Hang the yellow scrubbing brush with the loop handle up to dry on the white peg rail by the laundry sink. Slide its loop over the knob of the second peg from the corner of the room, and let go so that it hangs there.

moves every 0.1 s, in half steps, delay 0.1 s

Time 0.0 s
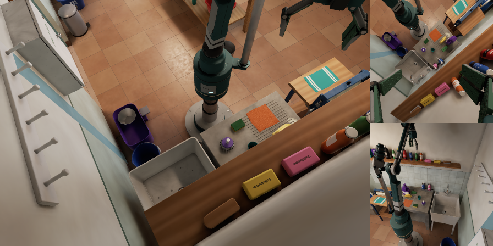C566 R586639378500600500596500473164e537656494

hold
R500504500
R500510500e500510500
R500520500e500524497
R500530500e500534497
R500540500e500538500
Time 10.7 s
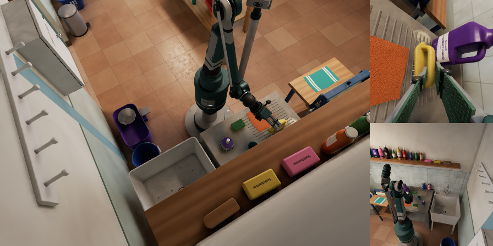C566 R632885412569565468538430439022e536710503

R435446512499506493500
R432440496501508492500
R429436486501510492500
R425432479500514490500
R423428473500516487500
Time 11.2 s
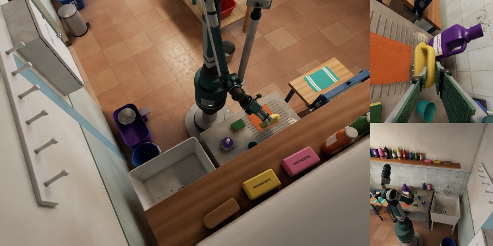C566 R613869415571563467532430436022e519710535

R422428468500516487500
R422428465500516487500
R421426464499518486500
R420426462500518484500
R420426460500520484500
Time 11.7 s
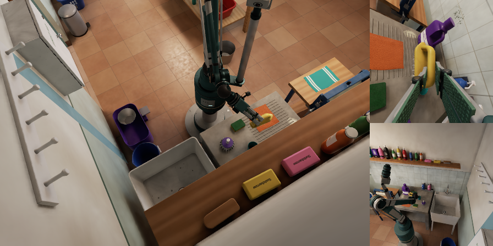C566 R591849407573556460516430431022e520716563

R419426461500520484500
R416426461499520483500
R413424460499522480500
R411424462499522480500
R410424463498522481500
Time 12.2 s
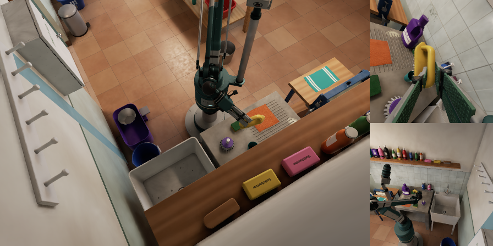C566 R568828397573545449493431428022e534719574

R409426461498524481500
R407426463499524480500
R407428463498524478500
R407426463495524478500
R404428462493526479500
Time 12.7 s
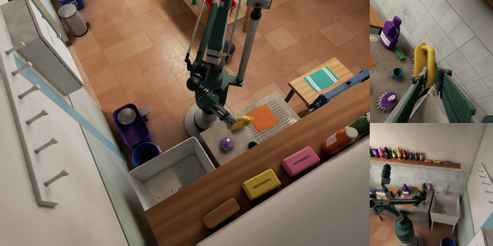C566 R543807388569533435468434432022e548720572

R403428464495526478500
R401428465495526478500
R401428465493526479500
R402428466491526479500
R402430466491526479500
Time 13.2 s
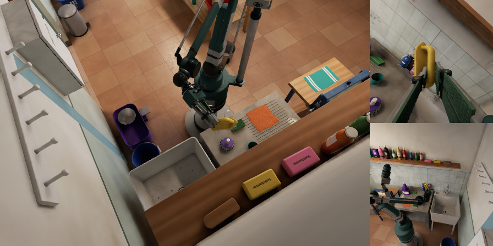C566 R517787379558519421442441444022e556719565

R401430468491526479500
R400428466491526479500
R400428466491526479500
R401428468489528480500
R399428469488528482500
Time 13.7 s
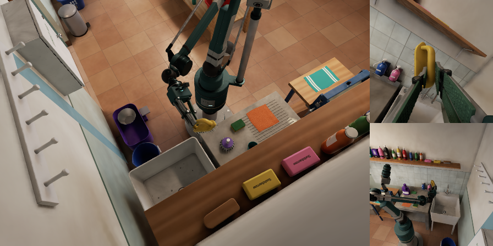C566 R490768371542504410422451461022e557717557

R399428469488526482500
R400428466488526482500
R401426468488526482500
R402428469488526482500
R402428469487524485500
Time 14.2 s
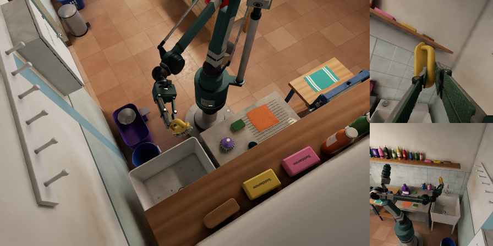C566 R464748363522491403409462483022e554715550

R402426469486524486500
R399426469489522486500
R401428470489522486500
R401426468487522487500
R404426468487520490500
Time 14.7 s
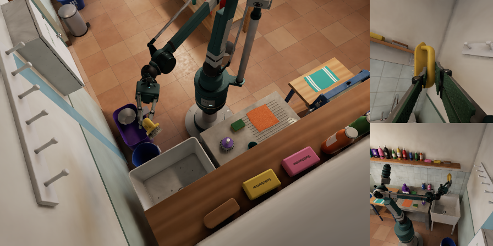C566 R437728355502482402404473503022e548712541

R402428469488520489500
R402428466488518489500
R404428465488516492500
R405432467489514493500
R411436467491512495500
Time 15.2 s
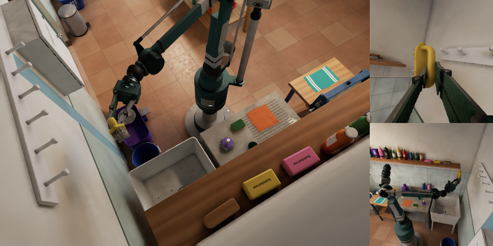C566 R412708346486474404403482519022e537710531

R425446469
R439458473496506498500
R454470478
R470482483
R484490490
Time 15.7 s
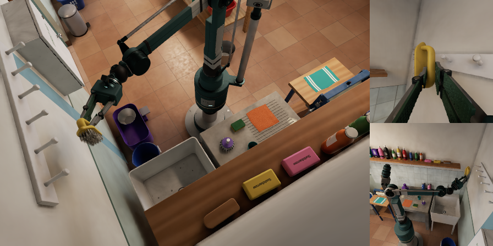C566 R393695339480472406404486524022e526709520

hold
hold
hold
hold
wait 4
R491494492
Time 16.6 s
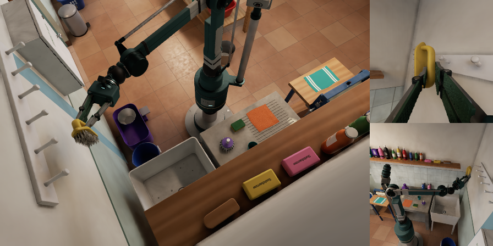C566 R391693337479471406404486525022e525709519

R482488484500498500500
R472486476
R468484474499498498500
R470488476
R473492480
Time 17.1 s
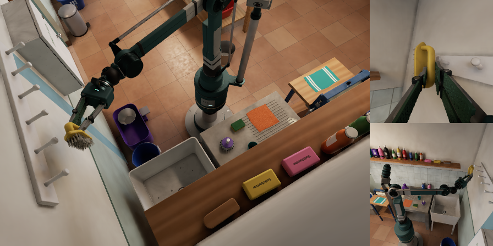C566 R386690333481472406404486524022e519709514

R479498487
R477502488
R478502489
R480502488
R480502488
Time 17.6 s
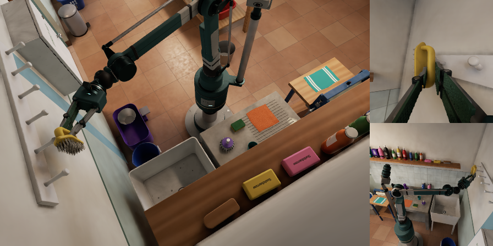C566 R379690328481472406404486524022e514710508

R480502488
R479502487
R479502487
R478502489
R481502490
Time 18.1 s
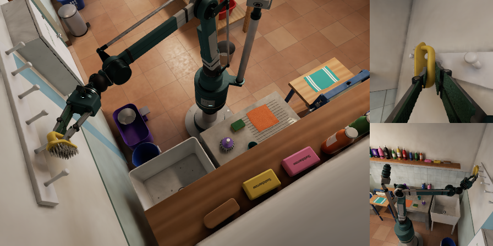C566 R374691325481472406404486524022e508711504

R480504488
R480508488
R485514494
R493516501
R497510503
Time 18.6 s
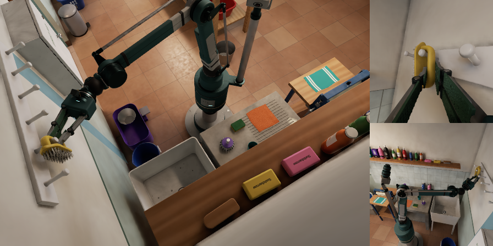C566 R368693322481471406404486524022e504712500

hold
hold
R500502500501500502519
hold
hold
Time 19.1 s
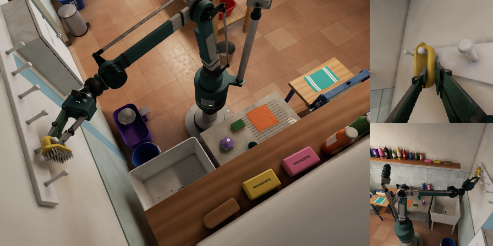C566 R368694322481471406404486524022e504712500

hold
hold
hold
R501502504
R504504515
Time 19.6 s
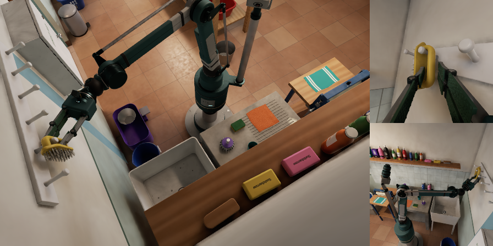C566 R368694322481471406404486524041e504712500

R506506526
R507508531
R509512536
R514514548
R522514562
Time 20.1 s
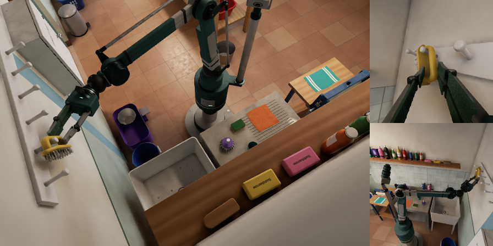C566 R370696329481471406404486524041e508711504

R533516569
R540518571
R547514570
R551512562
R549510556
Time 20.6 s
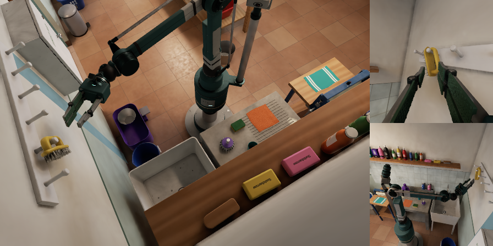C566 R379701348480471406404486524041e522709517

R541508547
R531504534
R520502518
hold
hold
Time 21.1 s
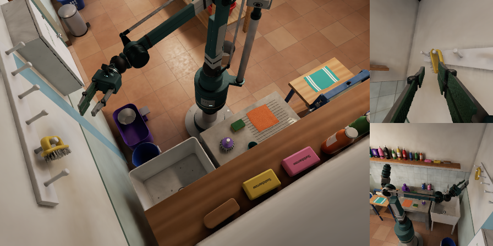C566 R389703359480471406404486524041e534709525

hold
hold
hold
hold
hold
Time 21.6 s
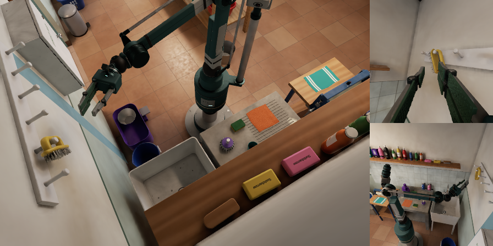C566 R389703359481471406404486524041e533709525

hold
hold
hold
hold
hold
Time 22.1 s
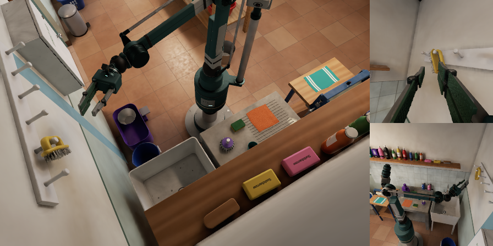C566 R389703359481471406404486524041e533709525

done
